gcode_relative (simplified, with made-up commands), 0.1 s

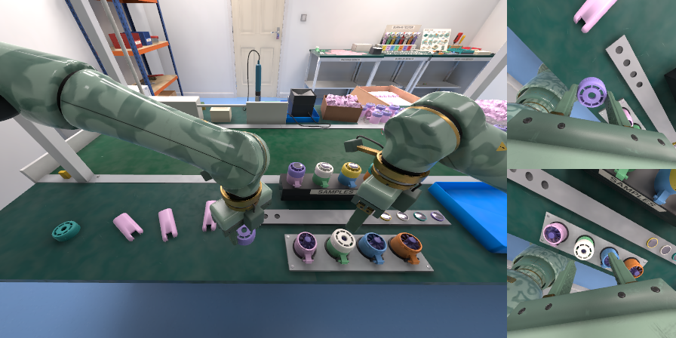R 434 -231 136, -1 0 -100, 62 -78 -1, 60. L 422 21 95, 0 0 -100, 63 -77 0, 50. Base. Head 0 42. Camera 231 1 456, 74 0 -67, 0 -100 0

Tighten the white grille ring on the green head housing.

T1 G91 G1 X13.5 Y-19.3 Z1.1 A0.0 B0.0 C5.1 S64.0
T2 G91 G1 X0.1 Y-22.2 Z1.3 A0.2 B0.1 C3.5 S43.8
